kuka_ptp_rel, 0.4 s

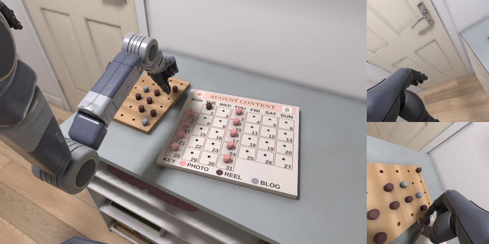R joints -11 19 22 87 -3 -64 -34, 560 -267 842, 8 -28 -96, 97 26 1, 5, tips 15 32 124, 16 60 125, 7 45 63, -10 42 56, -22 42 51. L joints 4 31 -2 108 2 -103 -1, 514 207 1006, 0 0 -100, -100 0 0, 96, tips 15 12 123, 21 -106 124, 4 -106 125, -13 -107 122, -28 -104 102. Torso joints 619. Base. Camera -80 -486 1353, 69 18 -70, 23 -97 -3

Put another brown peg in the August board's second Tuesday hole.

R: PTP_REL {A1 10.95, A2 -1.23, A3 5.33, A4 1.30, A5 12.07, A6 -3.48, A7 -20.61}
R: GRIP(0.0)
L: PTP_REL {A1 0.00, A2 0.05, A3 0.01, A4 -0.03, A5 0.01, A6 -0.03, A7 0.00}
